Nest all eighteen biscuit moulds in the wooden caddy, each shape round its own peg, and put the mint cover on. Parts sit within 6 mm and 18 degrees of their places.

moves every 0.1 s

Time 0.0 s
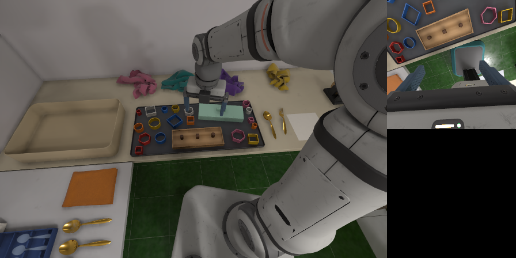C555 R510617349500600500599500483110e540511273

R500500500500500500460
R505502502500500500460
R512505505500500500460
R523511510
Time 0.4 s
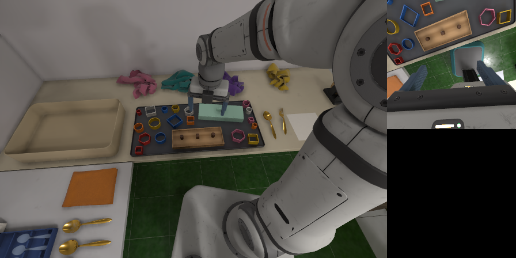C555 R513618350500600500599500483100e540511274

R533516515500499500460
R540521519500498500460
R543524520500498500460
R544526520500497499460
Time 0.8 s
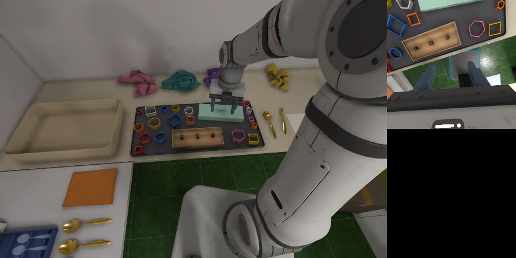C555 R528626357499600499599501485064e541512282

R544527520501497499500
R544528520501497499500
R543528520500496499500
R542530520500496499500
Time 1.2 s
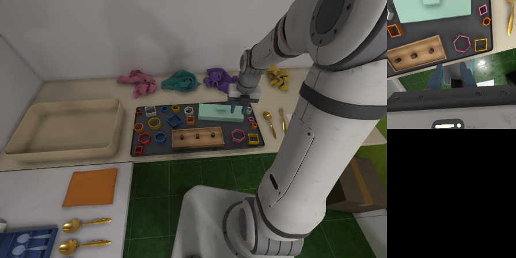C555 R549639366500600499600500491033e545516296

R541531519501496499500
R540533518501496500500
R539534518500495500500
R538536518500495499500
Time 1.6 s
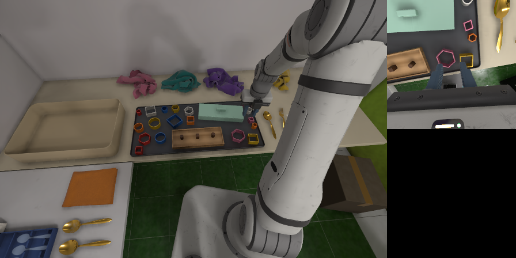C555 R565654374499600499600501497033e553524311

R537537518501496499500
R533538515501496499500
R529539513500496500500
R520534509500497500500
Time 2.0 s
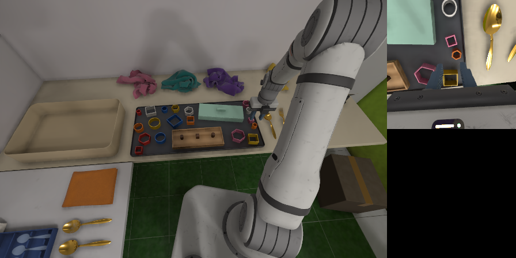C555 R577668379499600499600501503033e562535324

R511526506
R504515502
R501506500501500499500
hold
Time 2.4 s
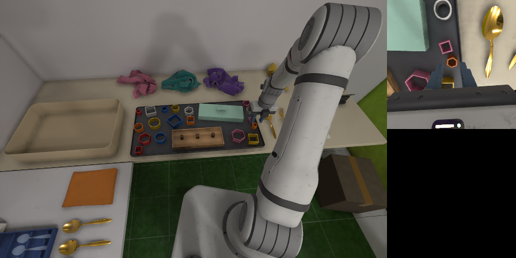C555 R580676381500600500600500504033e565540329

hold
hold
R500502500500502500500
R500503500500505500500
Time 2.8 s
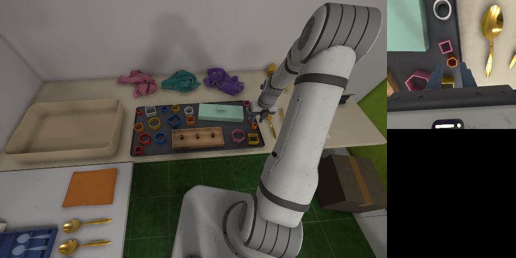C555 R580676381500600500600500502033e565540329

R501505499500509500500
R501506499500512500500
R501511499500512500500
R500516500500510500500
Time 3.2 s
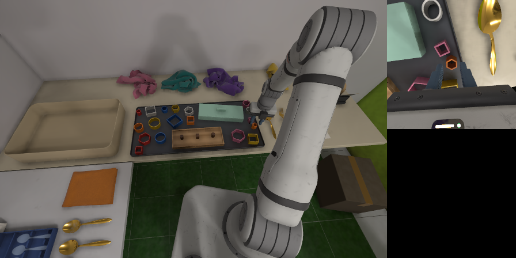C555 R581679380500600500599500488033e566542331

R500517500
R500515500
R500509500
hold
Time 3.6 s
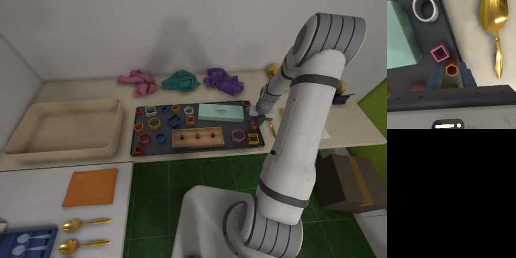C555 R581685380500600500599500483033e567546334

hold
R500499500500500500479
hold
hold
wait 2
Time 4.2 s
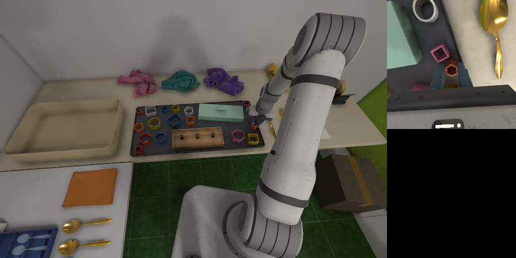C555 R581685380500600500599500483024e567546334

hold
R499499499
R497492499
R493483498
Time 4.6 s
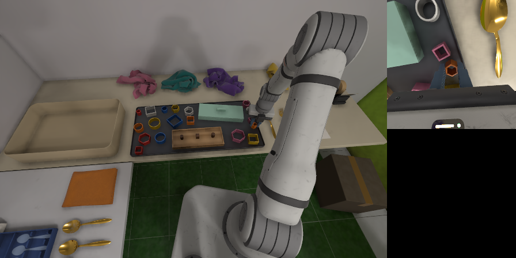C555 R580684380500600500599500483023e566545333

R481476494500498500500
R467474489500495500500
R456478487500494500500
R451483486500493501500
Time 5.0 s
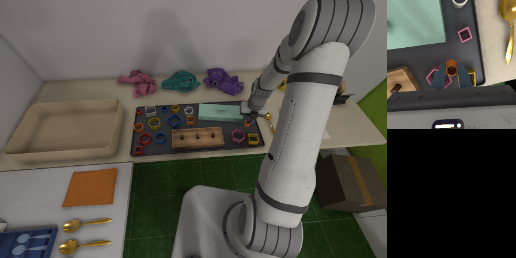C555 R565673376501600500599500489023e558536327

R449488485499493501500
R448491484499493500500
R448495484500493500500
R448498485500493501500
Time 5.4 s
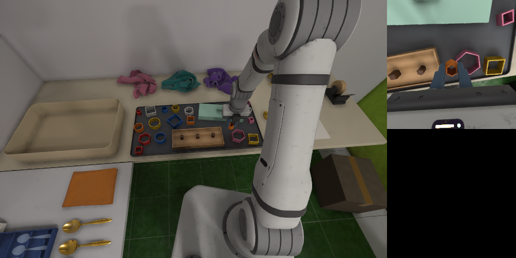C555 R544670369501600500600499500023e545531322

R450500486500493501500
R454502487500494501500
R466505490500495501500
R479506493
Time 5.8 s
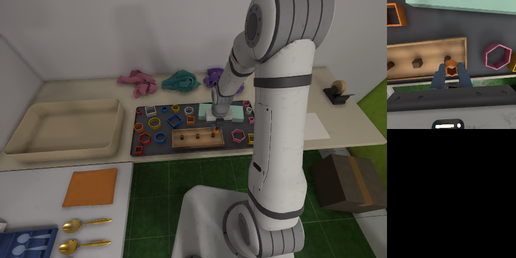C555 R528671365500600500600500508023e535530320

R490504497
R496501499500499500500
hold
hold
hold
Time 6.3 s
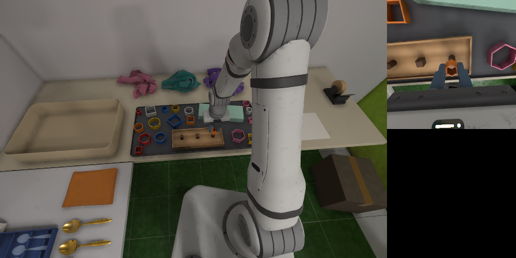C555 R525672364500600500600500509023e533530320

R501502500
R501504501
R500505501
R500504501501500499500
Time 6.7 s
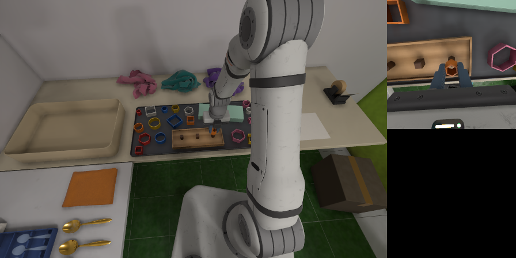C555 R525673364500600500600500509023e533531321

R500504500
R500505499
R500506500
R500506500
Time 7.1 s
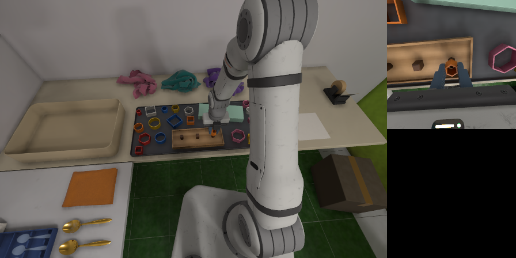C555 R525676364501600501600499509023e533532322

R500506500
R500506500
R500506500
R500505500
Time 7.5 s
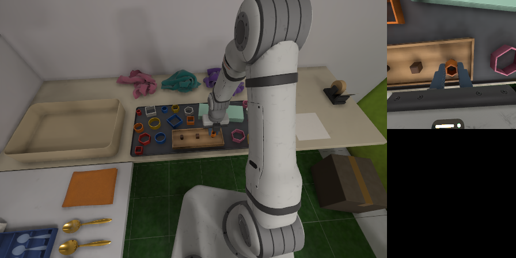C555 R525678364501600501600499509023e532534324

R500505500
R500506500
R500506500
R500505500
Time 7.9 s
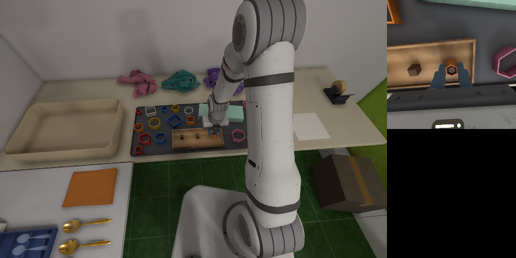C555 R525681364501600501600499509023e532536326

hold
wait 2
R500500500500500500510
R500499500500500500507
R500491500
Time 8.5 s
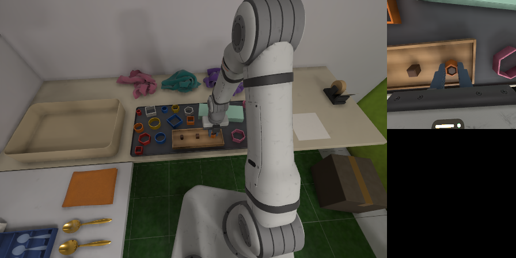C555 R525681364501600501600499509025e532536327

R500483500
R498480501
R493481504500501500510
R482484511500503500500
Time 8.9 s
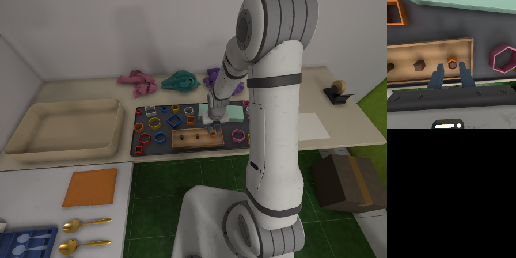C555 R524674365501600501600499509033e532532322

R472488518500505500500
R463491525500507500500
R458493528499507500500
R456495529499507500500
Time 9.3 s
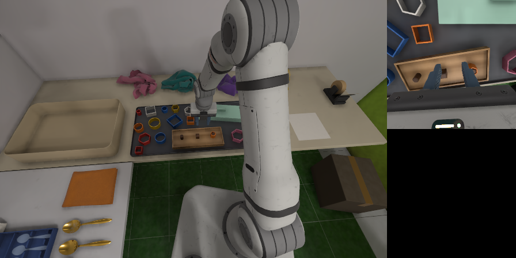C555 R512670373501600501600499501040e525534322

R456497529500508501500
R456498529501508501500
R456499530501507501500
R455501530500507500500
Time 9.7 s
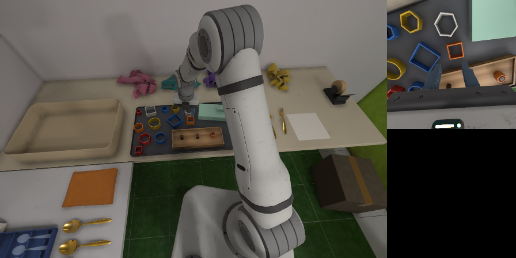C555 R491669387501600500599499489040e516541327

R456502529500508500500
R456503529500507501500
R457505529500507501500
R459508528500507501500
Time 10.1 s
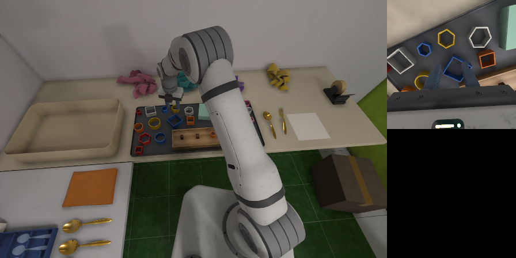C555 R474670397501600499598499480040e506553334

R463510524501506501500
R474511517501504501500
R485510510501503500500
R493507505
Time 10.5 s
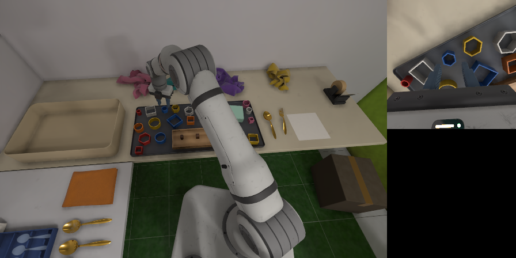C555 R461675406501600500596499471040e500565338

hold
hold
hold
hold
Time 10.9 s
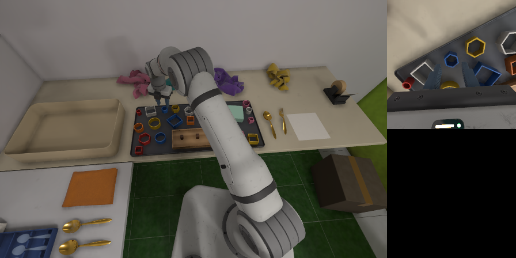C555 R460675407501600500596499471040e499566338

R501502500500498500500
R500504500500496500500
R500506501500493500500
R500508501500491501500
